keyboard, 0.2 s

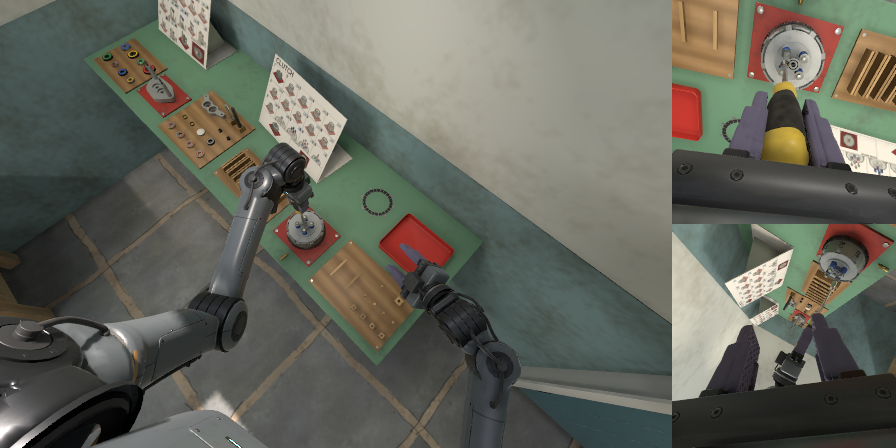R 153 704 209, -38 54 75, -44 61 -66, 52. L -107 777 394, 2 100 2, -74 0 67, 33. Base. Head 31 67. Camera 1838, 0 92 39, 100 0 0

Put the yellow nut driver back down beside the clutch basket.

L> d23 r14 s10 i8 q1 l2 x33
